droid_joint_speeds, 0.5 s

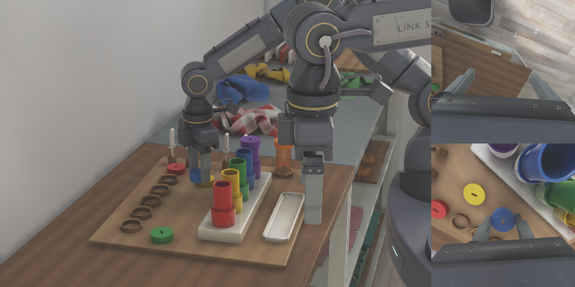R joints 0 49 -3 74 -21 58 -24, 578 -235 77, 0 0 -100, -56 83 0, 46. L joints 10 -1 -3 91 -20 85 -12, 361 381 325, 0 0 -100, 0 100 0, 110. Torso joints 586. Base. Camera 415 1267 758, 8 -92 -37, -100 -7 -2

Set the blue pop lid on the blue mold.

[0.03, -0.22, 0.16, 0.09, -0.09, 0.18, -0.60, 0.63, 0.00, 0.00, 0.00, 0.00, 0.00, 0.00, 0.00, 0.00, 0.000, 0.000, 0.000, 0.000]
